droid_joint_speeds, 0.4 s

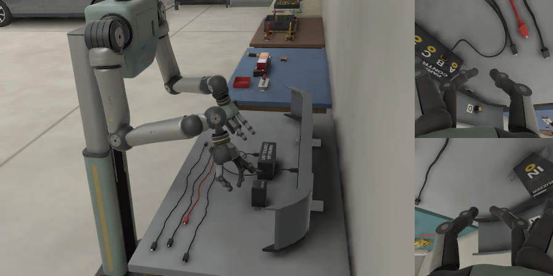R joints 3 9 9 108 -25 -94 -32, 528 -357 132, 29 -22 -93, 65 76 3, 20, tips 0 -19 145, 23 102 129, 0 18 146, -23 100 132. L joints 6 14 -37 113 -8 -102 2, 455 99 118, 27 15 -95, -71 70 -10, 20, tips 0 20 145, 23 -103 129, 0 -18 146, -23 -103 129. Torso joints 938. Base. Camera 754 -1608 896, -22 88 -42, 97 22 -4

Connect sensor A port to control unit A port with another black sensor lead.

[-0.15, 0.12, 0.35, -0.02, 0.20, 0.00, 0.17, 0.84, 0.000, 0.000, 0.000, 0.000, 0.000, 0.000, 0.000, 0.000, 0.000, 0.000, 0.004, 0.000, -0.16, -0.14, 0.26, -0.02, 0.28, -0.17, 0.19, 0.84, 0.000, 0.000, 0.000, 0.000, 0.000, 0.000, 0.000, 0.000, 0.000, 0.000, 0.000, 0.000, 0.000, 0.000, 0.000, 0.000]
